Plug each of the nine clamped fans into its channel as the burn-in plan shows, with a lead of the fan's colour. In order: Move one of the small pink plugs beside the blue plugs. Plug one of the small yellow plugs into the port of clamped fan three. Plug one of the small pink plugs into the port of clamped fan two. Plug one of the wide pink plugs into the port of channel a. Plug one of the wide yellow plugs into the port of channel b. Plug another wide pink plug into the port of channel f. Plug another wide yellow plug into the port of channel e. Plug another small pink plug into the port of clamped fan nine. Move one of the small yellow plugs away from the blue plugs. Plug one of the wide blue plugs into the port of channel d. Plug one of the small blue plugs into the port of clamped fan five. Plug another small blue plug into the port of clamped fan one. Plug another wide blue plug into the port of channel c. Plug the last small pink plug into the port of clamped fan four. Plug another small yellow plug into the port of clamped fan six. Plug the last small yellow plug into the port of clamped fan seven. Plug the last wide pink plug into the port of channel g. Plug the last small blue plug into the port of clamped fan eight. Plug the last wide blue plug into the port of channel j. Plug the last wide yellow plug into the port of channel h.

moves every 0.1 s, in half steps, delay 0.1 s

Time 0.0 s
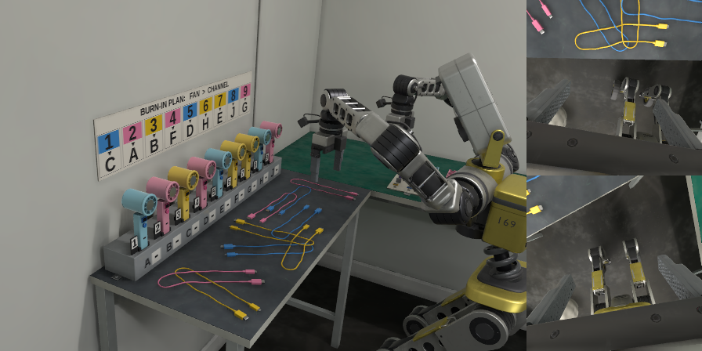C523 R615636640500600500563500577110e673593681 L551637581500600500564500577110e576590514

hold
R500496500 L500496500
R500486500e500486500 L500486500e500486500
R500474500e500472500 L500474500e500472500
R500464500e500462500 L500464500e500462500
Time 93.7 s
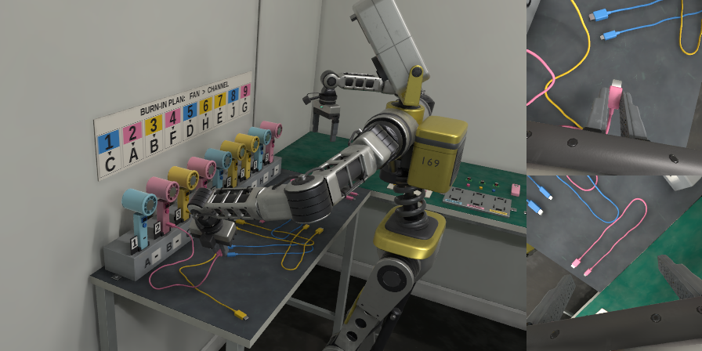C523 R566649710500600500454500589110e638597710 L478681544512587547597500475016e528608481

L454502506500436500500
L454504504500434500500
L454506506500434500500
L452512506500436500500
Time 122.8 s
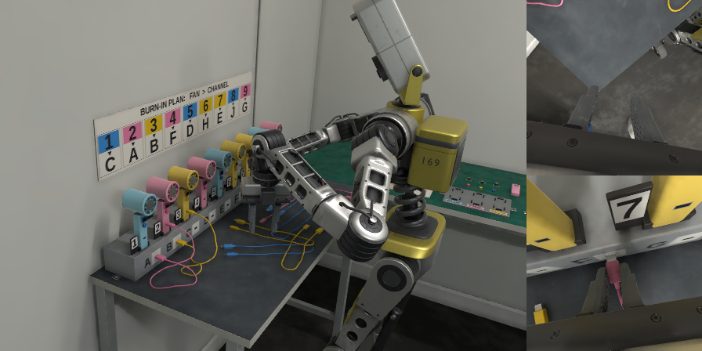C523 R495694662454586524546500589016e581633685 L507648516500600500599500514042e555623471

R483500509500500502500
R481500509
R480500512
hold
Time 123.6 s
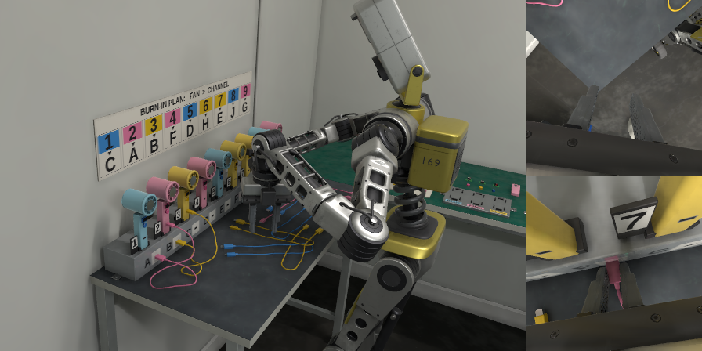C523 R493694663455586524546500589016e580633684 L507648516500600500599500514042e555623471

R504500497
hold
R504500497
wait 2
R500500500500500500500
hold
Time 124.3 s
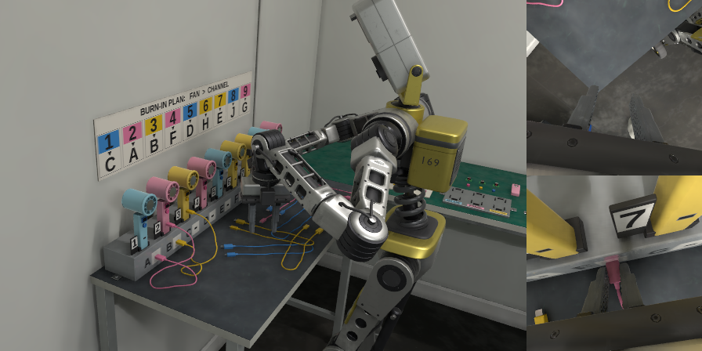C523 R493694663454585524546500589016e580633685 L506648516500600500599500514042e555623471

hold
hold
R502500500500500500513
hold
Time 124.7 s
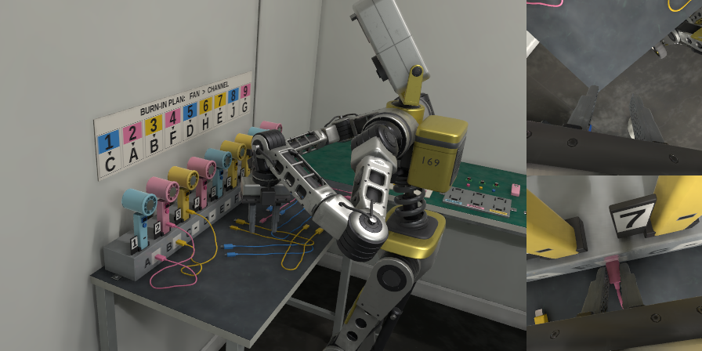C523 R493694663454585524546500589030e580633685 L506648516500600500599500514042e555623471

hold
hold
R502496500
R509484494
R516474489
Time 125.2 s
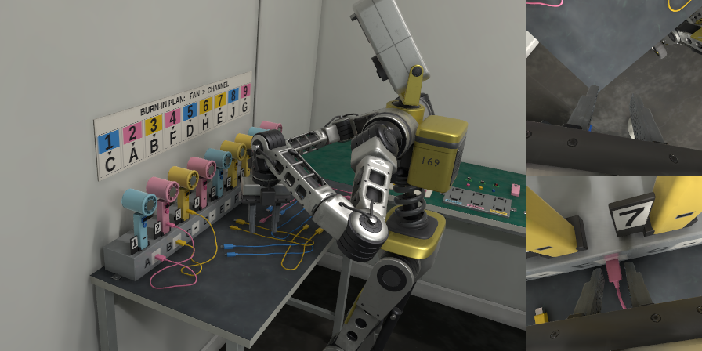C523 R494693662453585524546500589029e581633685 L506648516500600500599500514042e555623471

R521468478500498498500
R516470463497496496513
R505484444497496492500
R495500424496494489500
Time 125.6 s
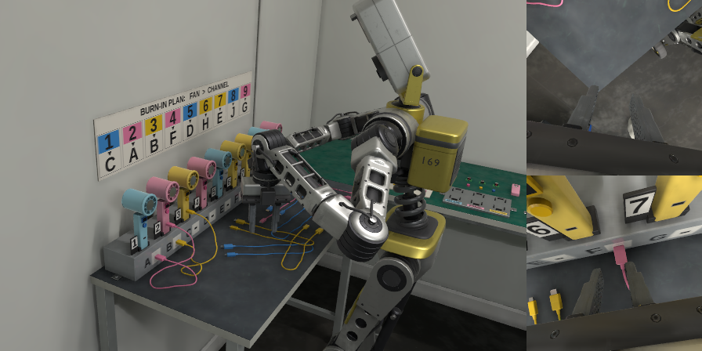C523 R497687654455587521544500590042e579632685 L507648516500600500599500514042e555623471

R490508406494490487500e454502447
R491512400493490485500e453500439
R490510408496490487500e457502438
R491508424496492489500e469502447
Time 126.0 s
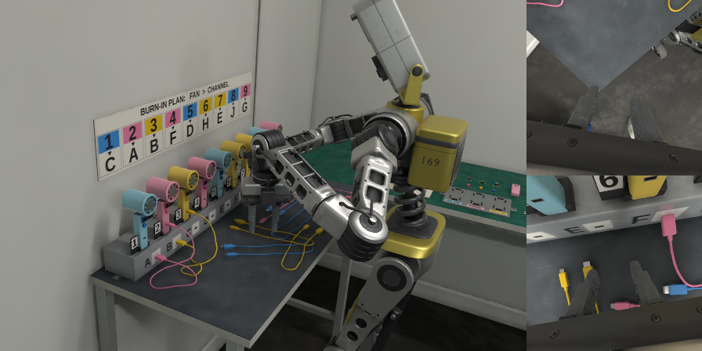C523 R495689636463591515538500593042e572632675 L506648516500600500599500514042e555623471

R493504448497494492500e479500461
R497502468e488500478
R500502486498500498500
hold
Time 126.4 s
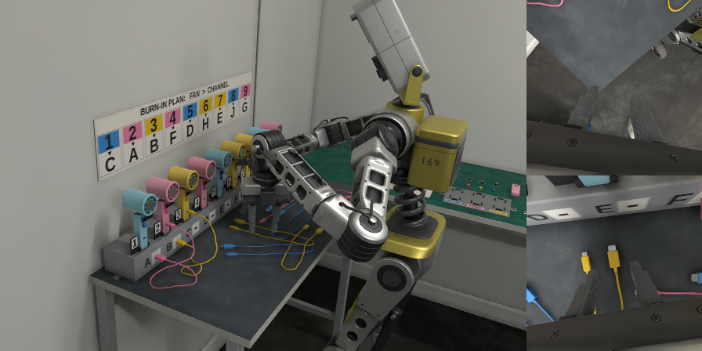C523 R494690625467594512535500594042e566633666 L507648516500600500599500514042e555623471

R500500502500500500500
hold
hold
R496508503501500504485
R492518503504502510500
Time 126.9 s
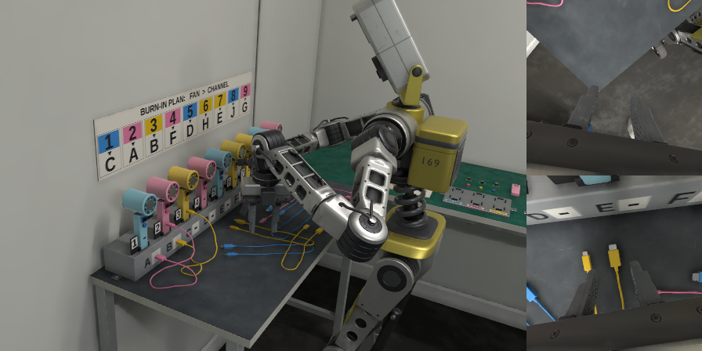C523 R494691626466593512535500594034e566633666 L506648516500600500599500514042e555623471

R489528504507504515500
R487534504507504519500
R489532504505504515500
R490528504504504510500
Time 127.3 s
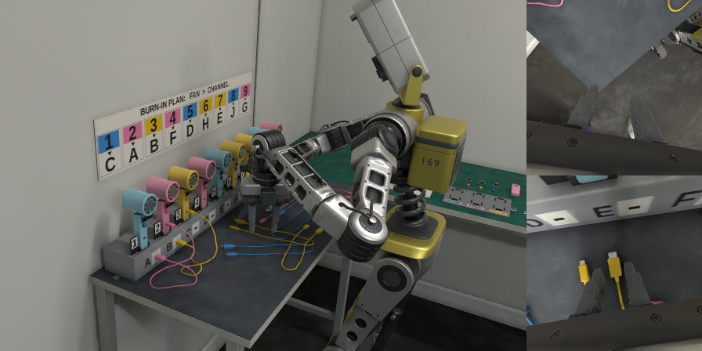C523 R492697627457588517537500593027e568636665 L506648516500600500599500514042e555623471

R494524501503502506500
R496520501
R498512500
R500504500
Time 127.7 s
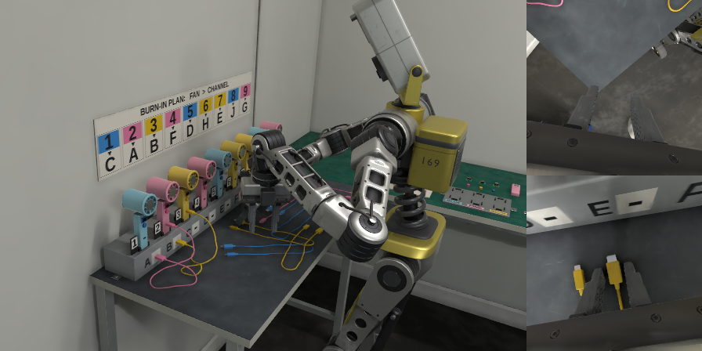C523 R490701627454587520539500592027e568639663 L506648516500600500599500514042e555623471

hold
R502502500500500500473
hold
hold
hold
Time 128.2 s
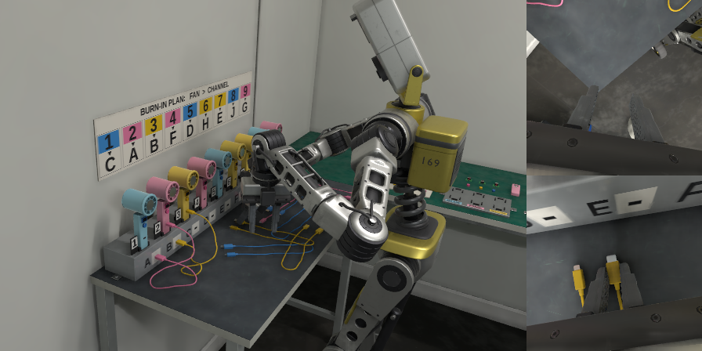C523 R490701627454586520539500592016e569639663 L507648516500600500599500514042e555623471

hold
hold
R502486500
R504470499
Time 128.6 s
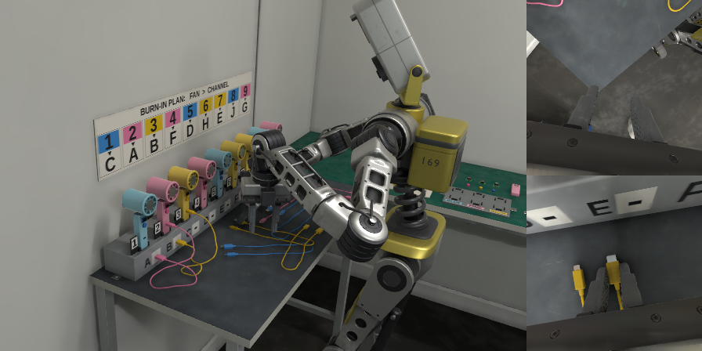C523 R491701627454586520539500592016e569639663 L507648516500600500599500514042e555623471

R505456507500502502500
R509452515500504502500e498478525
R511464531502508502500
R509482541503512504500
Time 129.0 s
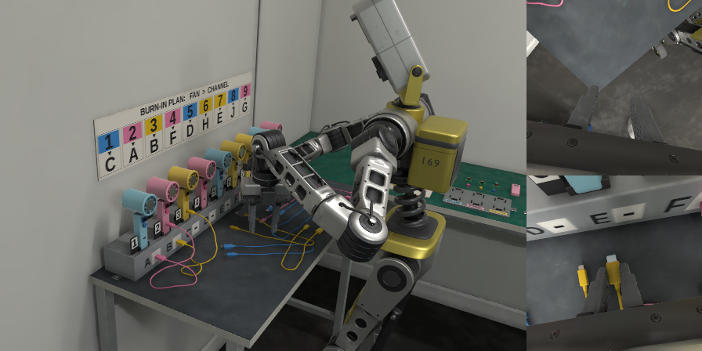C523 R492693628453586520540500592016e569636667 L506648516500600500599500514042e555623471

R492500538
R477512530500504502500
R471514521
R472512515
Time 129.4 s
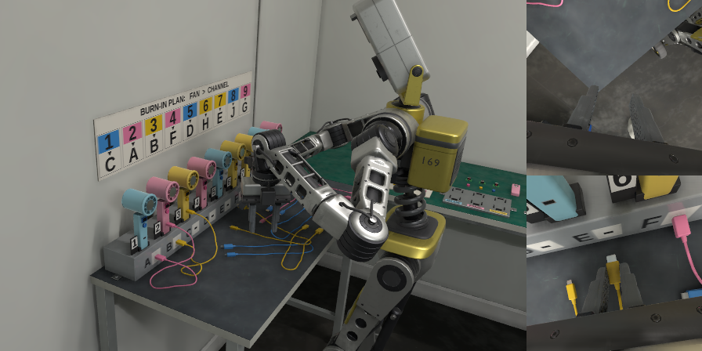C523 R490692637453585524545500589016e570635670 L506648516500600500599500514042e555623471

R483506509
hold
hold
R494500501500502498500
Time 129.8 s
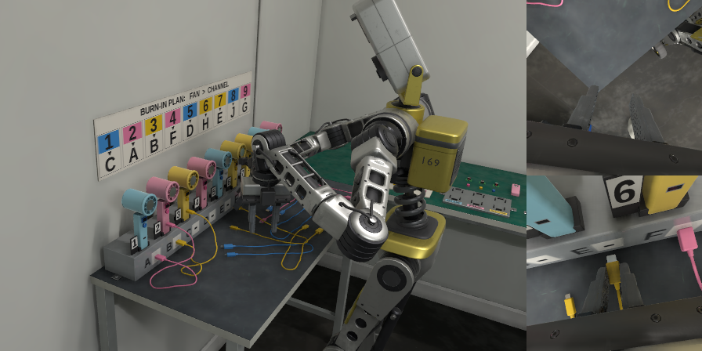C523 R487693639453585524545500589016e569635669 L506648516500600500599500514042e555623471

R490500504
R489498504
R489500506
R491502506
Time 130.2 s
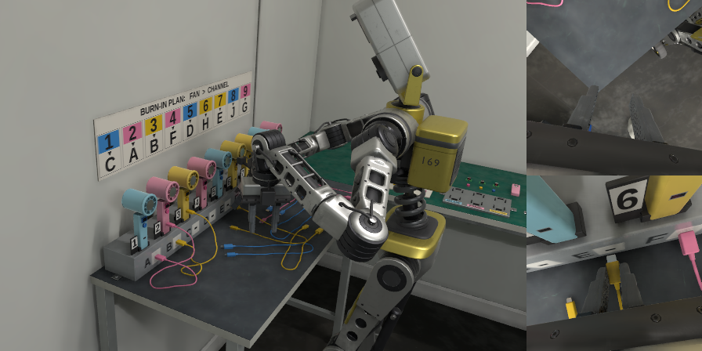C523 R485693639454585524546500589016e568634667 L506648516500600500599500514042e555623471

R491504506
R489502504
R487500506
R487498506
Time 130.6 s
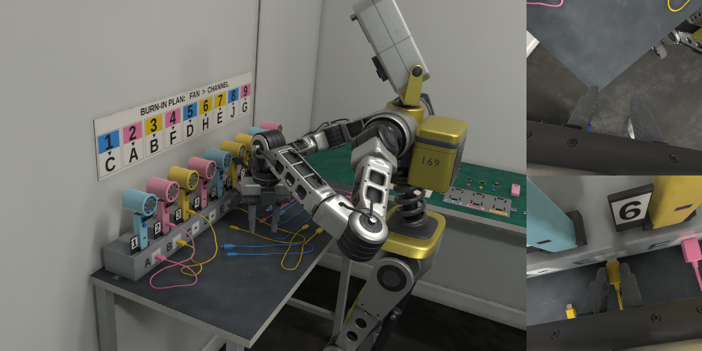C523 R483694640454586524546500589016e567634666 L507648516500600500599500514042e555623471

R483498509
R479498510
R479498510
R481498509
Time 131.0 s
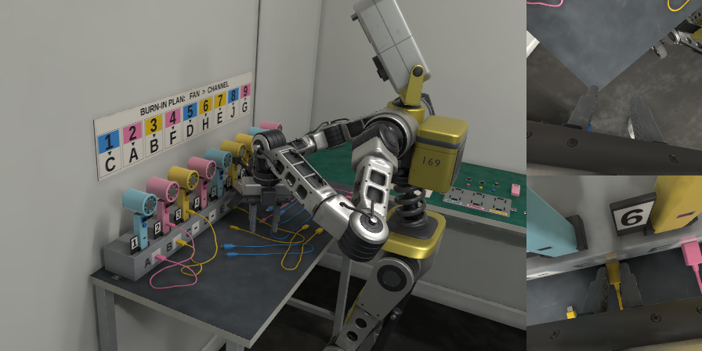C523 R482694641455586524546499589016e566634665 L507648516500600500599500514042e555623471

R487498506
R492498503
R498498500e501496508
R500500500
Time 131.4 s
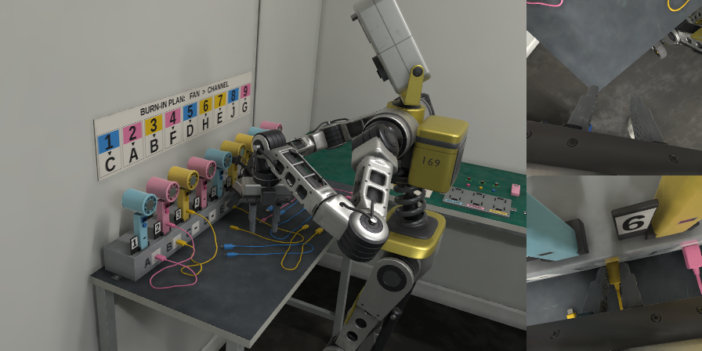C523 R482694641455586524546499589016e567634665 L507648516500600500599500514042e555623471

R504500497
hold
hold
hold
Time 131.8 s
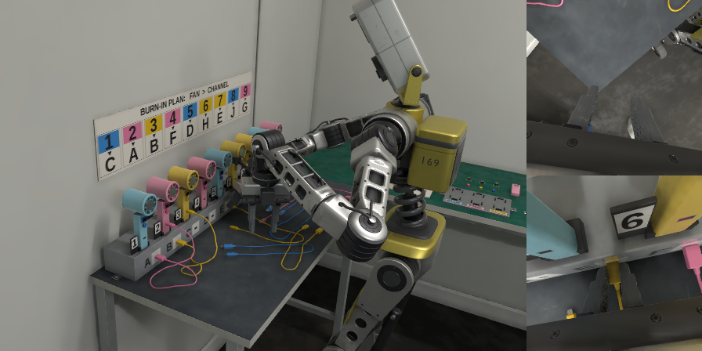C523 R482694641453585524546500589016e567633666 L506648516500600500599500514042e555623471

R500500500500500500500
hold
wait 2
R502500500500500500513
hold
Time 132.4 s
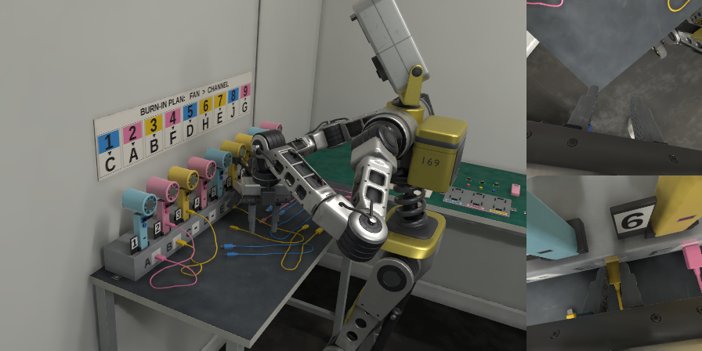C523 R482694641453585524546500589024e567633666 L506648516500600500599500514042e555623471

hold
hold
R502494498
R511480494
R521468492500498500500
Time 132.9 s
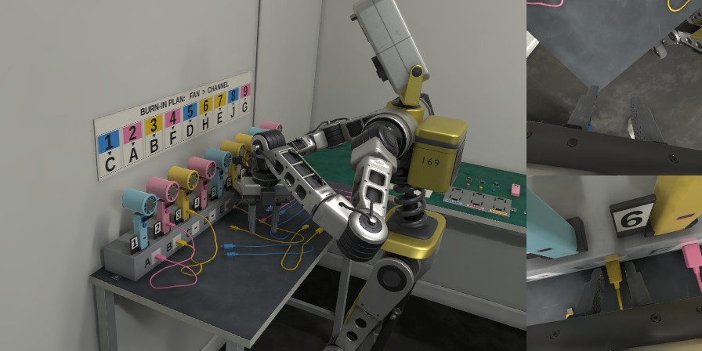C523 R482694641453585524546500589029e567633666 L506648516500600500599500514042e555623471

R532464495500492500500
R543472505500480498513
R554488519500464498500
R562500532500452498500
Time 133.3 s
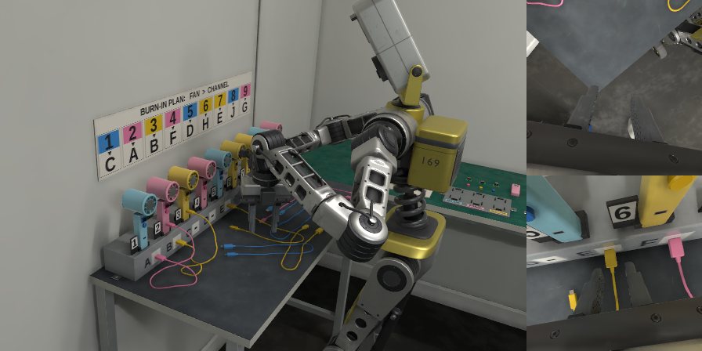C523 R491686641451585519535500594042e574632679 L506648516500600500599500514042e555623471

R574504540500442498500e581480594
R580504543500434498500e591466594
R583502545498432498500
R583504545498432498500
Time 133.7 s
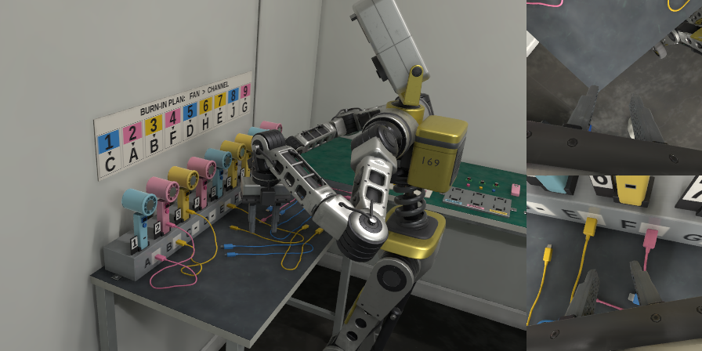C523 R507687649449586496491499600042e593626698 L506648516500600500599500514042e555623471

R581504547500432498500
R581504545500432498500
R579502545500434500500
R579502545500436500500
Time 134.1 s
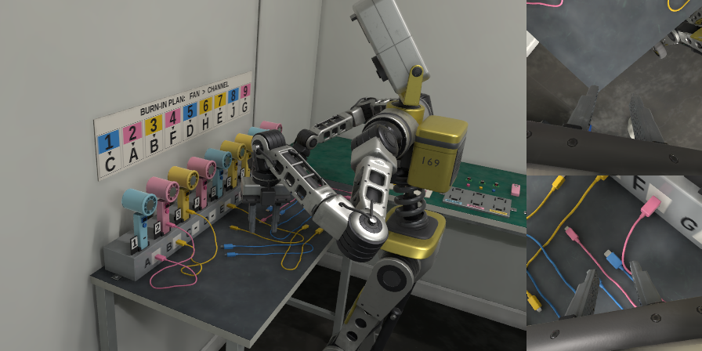C523 R526687659459586471443500582042e611618708 L506648516500600500599500514042e555623471

R579502545500434500500
R578502543500432500500
R580504543500432498500
R581504545500432498500
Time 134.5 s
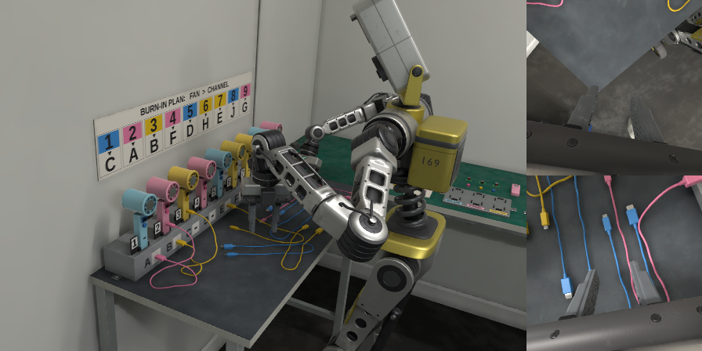C523 R543688669477587455410499544042e622615710 L506648516500600500599500514042e555623471

R583504545500432500500e521490503
R583502545500432500500e519486503
R581502545502432500500e513492502
R581504547502432500500e516494501
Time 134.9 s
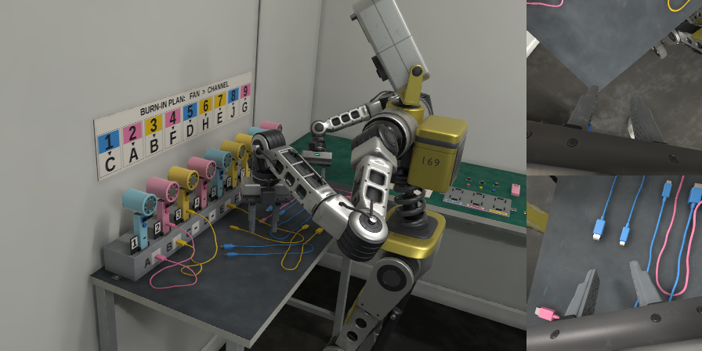C523 R562688679503587450400500494042e627613710 L506648516500600500599500514042e555623471

R583504547502432500500e516492501
R583504547502432500500e518490501
R580504543500432502500e522490500
R578504541500436502500
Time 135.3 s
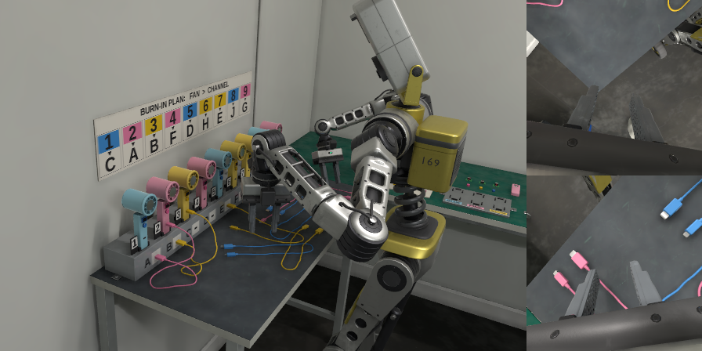C523 R580689689527587459416500445042e632611710 L506648516500600500599500514042e555623471

R569502537502444500500
R556502531502454500500
R538502522500466500500
R525502514500480500500
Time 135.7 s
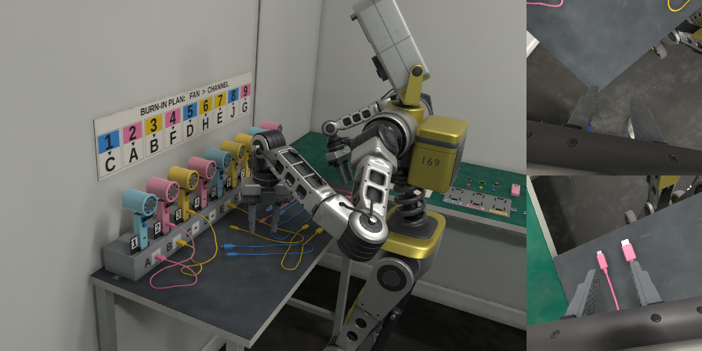C523 R594689696540588473444500417042e637609710 L506648516500600500599500514042e555623471

R511500506500492500500
hold
hold
hold
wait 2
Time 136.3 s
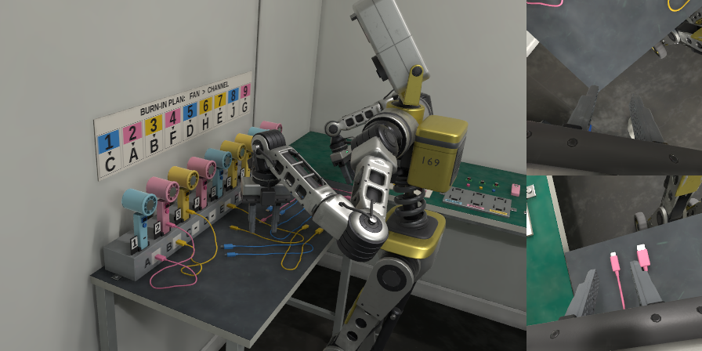C523 R596689697541588475449500414042e638609710 L506648516500600500599500514042e555623471

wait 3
L498500502
L497500507500502500500
L496500513502504500500e489502504
L493500519502508500500e483506505
L492500524502510502500e481502505
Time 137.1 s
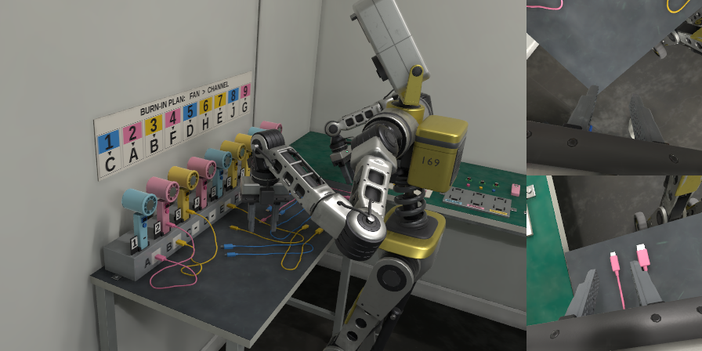C523 R596689697541588475449500414042e638609710 L506648518500600501599499512042e553623472

L491500530502510502500e477498506
R500500500 L492500534502512502500e473496509
L490498536502514502500e469492509
L488496539502516502500e467492510
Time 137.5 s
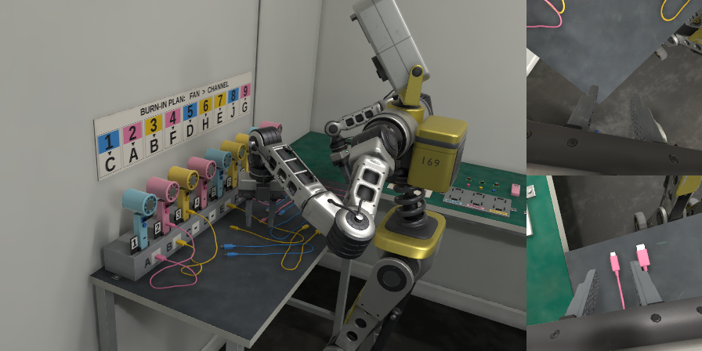C523 R596689697541588475449500414042e638609710 L504648525500600502600500502042e546622474

L488496539502516502500e467492510
L491494540500516502500e467486508
L492494538500516502500e467482510
L492492534499516504500e469476509
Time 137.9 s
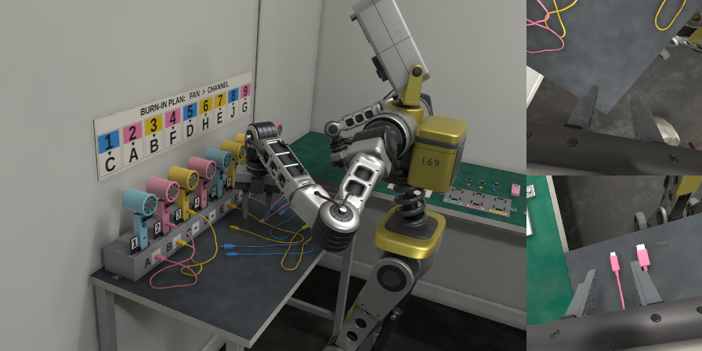C523 R596689697541588475449500414042e638609710 L502647534499600503599502490042e538618476

L493492530497516505500e469468509
L494490525494514503500e471468509
L495490519494512503500e477466508
L494492511492510503500e482460503
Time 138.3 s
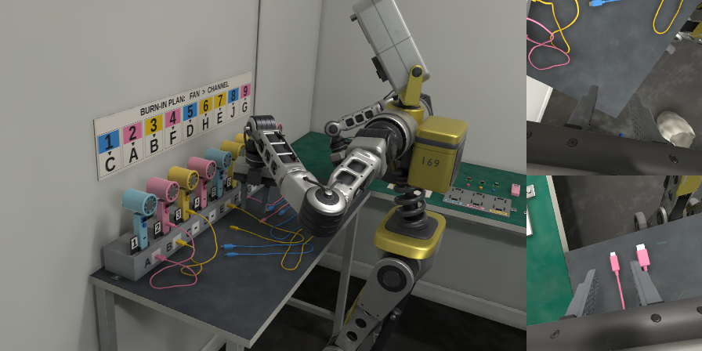C523 R596689697541588475449500414042e638609710 L500645540496600500598504479042e532610478

L494492503492508503500e488458502
L495490495492504503500e496458499
L496492490492500503500e499458496
L497494482492498503500e505456495
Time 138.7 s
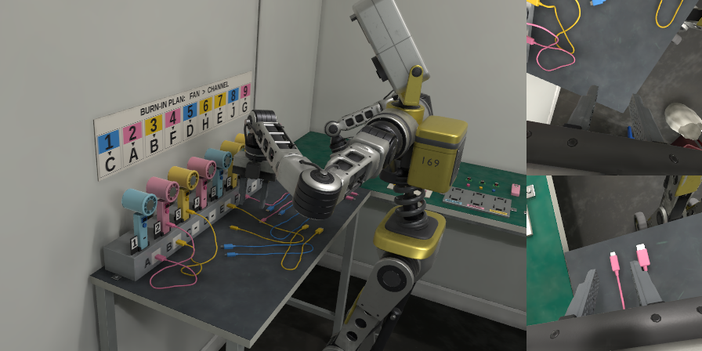C523 R596689697541588475449500414042e638610710 L499643540494600494596505474042e531603478

Re496498501 L496494476492496501500e512458490
L499494472494492501500e519462491
L501496467496490503500e527462489
L504500465496488501500e532472484
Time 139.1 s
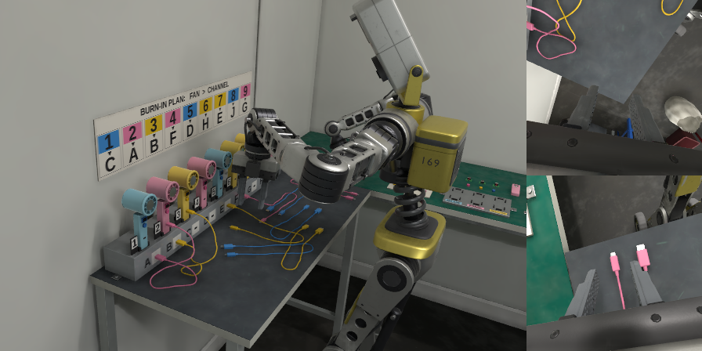C523 R596689697541588475449500414042e638609710 L498642535492599489597505477042e533594476

L506500462498486498500e532478486
L506502462502484500500e538484485
L508504464504484499500e542488483
L513506467504484497500e536496486
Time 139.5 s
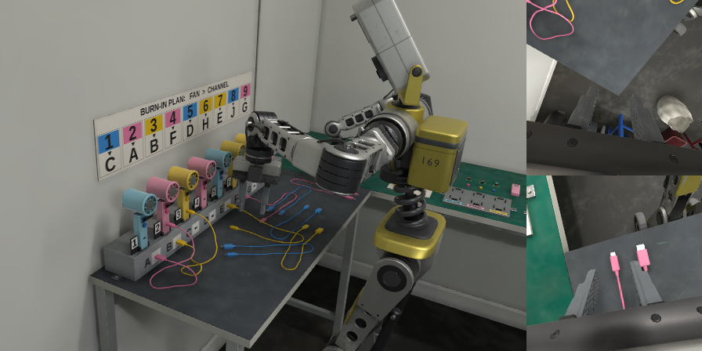C523 R596689697541588475449500414042e638609710 L500642526494599487599505489042e544588472

L513508471504484497500e533502488
L512510476506486499500e536500488
L512510478508486499500e535504490
L513510482508486497500e531512489
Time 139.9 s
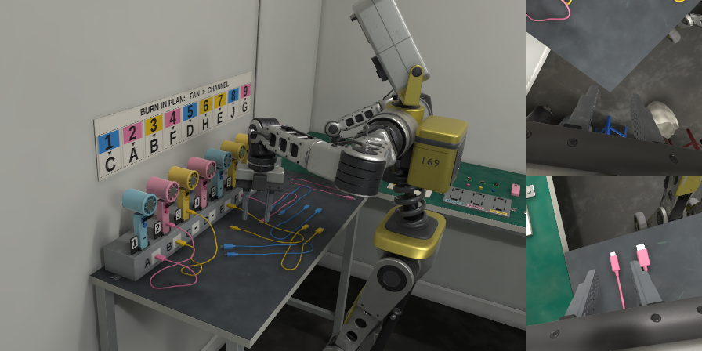C523 R596690697541588475449500414042e638609710 L503644520496600491600504501042e552588469

L512512486508488497500e527508491
L510512490508490499500e525506494
L511510492506492499500e521510494
L509508494506494497500e515510495
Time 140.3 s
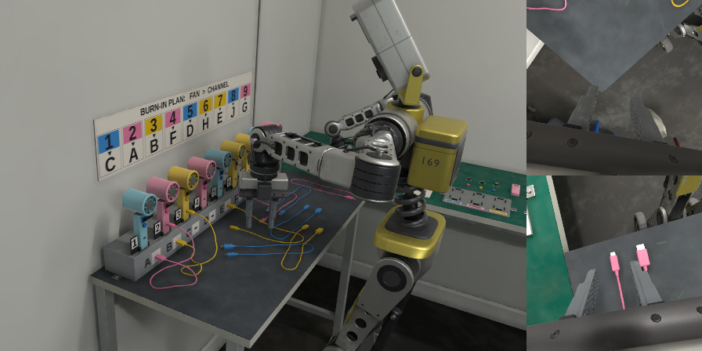C523 R596689697541588475449500414042e638609710 L505646517499600497599502510042e557591467

L505506495504496497500e511506496
L504504497504496499500e508508499
hold
hold
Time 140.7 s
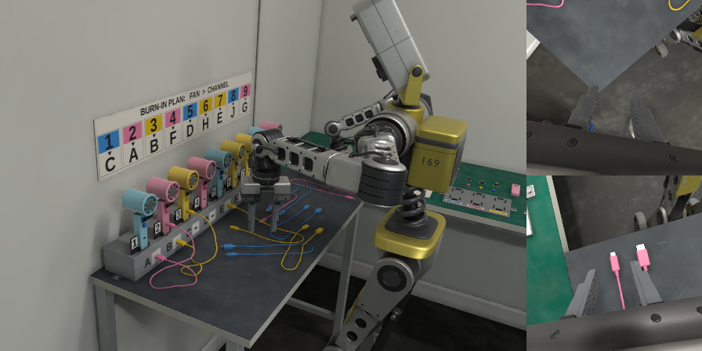C523 R596689697541588475449500414042e638609710 L506648516500600500599500513042e559592467

R500502500500498498480
R504516499497500494500
R508530497496500490500
R510540496494500489500
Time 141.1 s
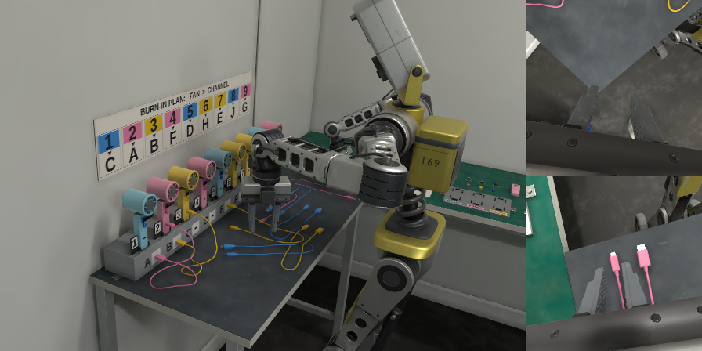C523 R597691697543587475450500414022e637610710 L506648516500600500599500513042e559592467

R510542496494500489500
R508538497497502492500
R506528497
R504516499
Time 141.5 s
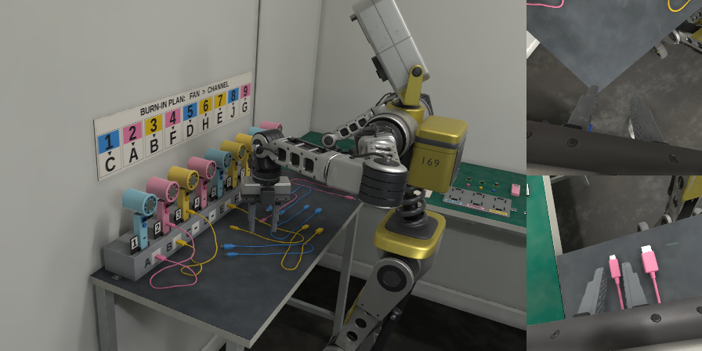C523 R599700696550582471449500414022e631615710 L506648516500600500599500513042e559592467

R500504500
hold
R500502500500500500478
hold
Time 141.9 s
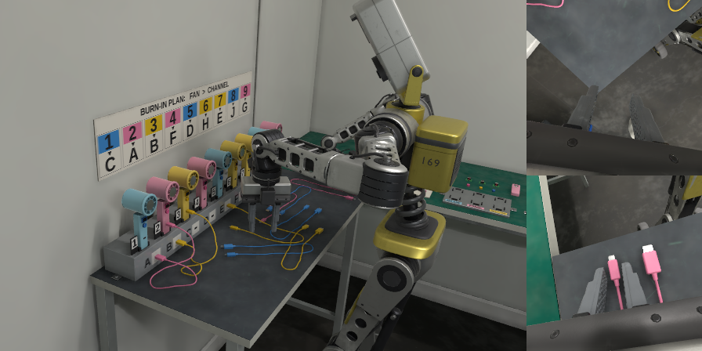C523 R599701696550582471449500414021e631615710 L506648516500600500599500513042e559592467

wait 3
L500500500
hold
hold
R498484502
R494466503
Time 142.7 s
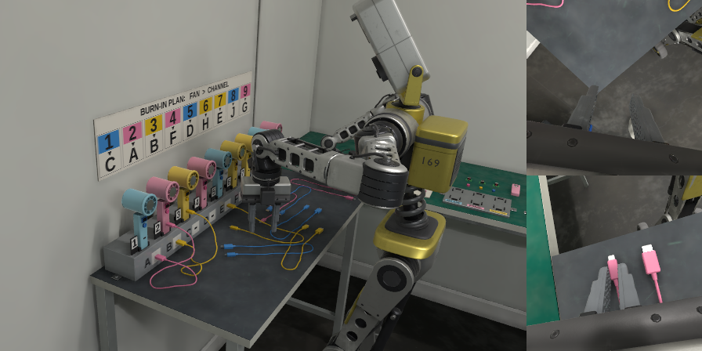C523 R599700696550582471449500414012e631615710 L506648516500600500599500513042e559592467

R489460504500508500500
R483464505500518500500
R473474507500534498500
R463484510500550498500
